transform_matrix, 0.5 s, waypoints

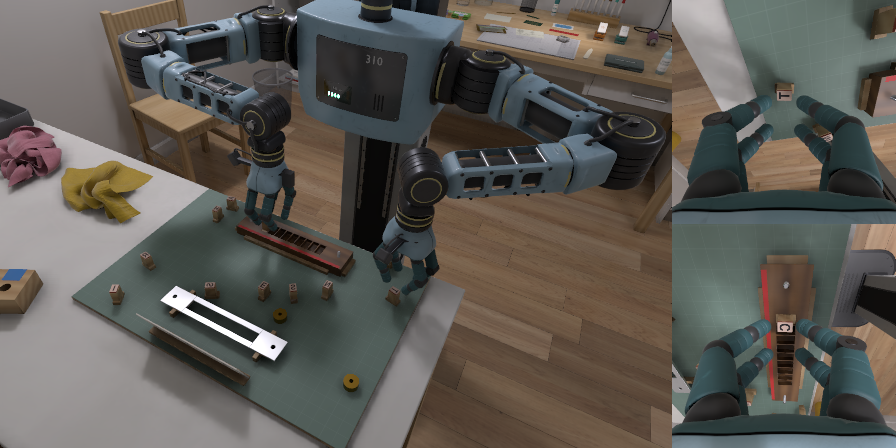R 362 -62 69, 4 1 -100, -100 0 -4, 25, tips 19 -21 131, 19 20 131, -19 21 131, -19 -21 131. L 377 231 62, 0 0 -100, -21 -98 0, 24, tips 19 20 131, 19 -20 131, -19 -20 131, -19 20 131. Base. Camera 915 352 659, -67 -32 -66, -46 89 4
right matrix: 0.005 -0.999 0.044 0.362 -1.000 -0.005 0.006 -0.062 -0.006 -0.044 -0.999 0.069; gripper: 0.025; thumb: 0.019 -0.021 0.131; index: 0.019 0.020 0.131; middle: -0.019 0.021 0.131; ring: -0.019 -0.021 0.131
left matrix: 0.977 -0.215 -0.001 0.377 -0.215 -0.977 0.003 0.231 -0.002 -0.003 -1.000 0.062; gripper: 0.024; thumb: 0.019 0.020 0.131; index: 0.019 -0.020 0.131; middle: -0.019 -0.020 0.131; ring: -0.019 0.020 0.131
base: 0.000 0.000 0.000

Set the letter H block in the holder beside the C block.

right matrix: 0.212 -0.976 -0.043 0.368 -0.950 -0.216 0.226 -0.170 -0.230 -0.007 -0.973 0.075; gripper: 0.024; thumb: 0.019 -0.020 0.131; middle: -0.019 0.020 0.131; ring: -0.019 -0.020 0.131
left matrix: 0.977 -0.215 0.000 0.376 -0.215 -0.977 0.003 0.230 -0.001 -0.003 -1.000 0.063; thumb: 0.019 0.020 0.130; index: 0.019 -0.021 0.131; middle: -0.019 -0.021 0.131; ring: -0.019 0.021 0.131
